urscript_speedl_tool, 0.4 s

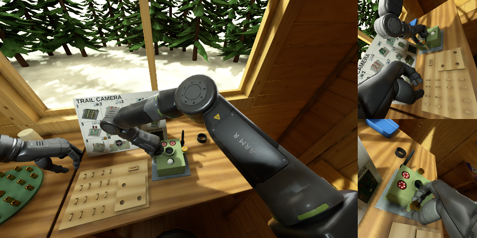R -112 478 330, 0 100 0, 100 0 -1, 20, tips 16 29 125, 25 62 126, 7 64 125, -10 43 56, -22 42 51. L -360 393 210, 0 100 0, -73 0 -68, 13, tips 15 -33 125, 24 -61 126, 7 -61 126, -10 -41 66, -22 -39 59. Base. Camera 565, 1 65 76, 100 -1 0

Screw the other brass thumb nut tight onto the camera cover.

speedl(in_tool([-0.004, 0.000, 0.002, -0.01, -0.03, -1.39]), a=5) # right
rq_move(188) # right
set_thumb([0.000, -0.020, 0.003]) # right
set_index([0.002, 0.018, 0.003]) # right
set_middle([0.000, 0.015, 0.002]) # right
set_ring([0.000, 0.000, 0.000]) # right
set_little([0.000, 0.000, 0.000]) # right
speedl(in_tool([0.000, 0.000, 0.000, 0.00, 0.00, 0.00]), a=5) # left
rq_move(223) # left
set_thumb([0.000, 0.000, 0.000]) # left
set_index([0.000, 0.000, 0.000]) # left
set_middle([0.000, 0.000, 0.000]) # left
set_ring([0.000, 0.000, 0.000]) # left
set_little([0.000, 0.000, 0.000]) # left
set_base([0.000, 0.000, 0.000])
